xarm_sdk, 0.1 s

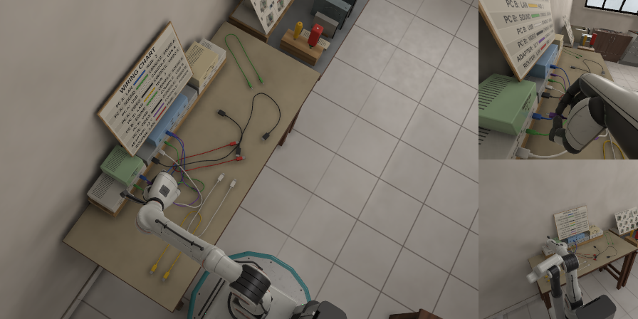R 617 -167 118, 45 -4 -89, -10 -99 0, 0, tips 24 51 154, 26 77 157, 9 64 89, -14 61 80, -31 59 72. Base. Camera 135 172 1973, 13 -31 -94, -85 -52 6
arm.set_servo_cartesian([616.7, -166.8, 118.1, -179.8, -26.6, -6.0])
arm.set_gripper_position(0)
arm.move_thumb(24.2, 51.0, 154.4)
arm.move_index(26.2, 77.4, 157.2)
arm.move_middle(9.4, 63.8, 88.7)
arm.move_ring(-14.3, 60.7, 79.7)
arm.move_little(-31.1, 59.1, 72.4)
base.move(0.0, 0.0, 0.0)

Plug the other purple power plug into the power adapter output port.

arm.set_servo_cartesian([616.3, -166.4, 118.4, -179.9, -26.8, -5.8])
arm.move_thumb(25.2, 61.0, 150.4)
arm.move_index(28.2, 66.3, 151.2)
arm.move_middle(9.4, 64.1, 89.5)
arm.move_ring(-14.9, 60.5, 79.5)
arm.move_little(-30.2, 58.4, 72.5)
base.move(0.1, 0.0, 0.0)
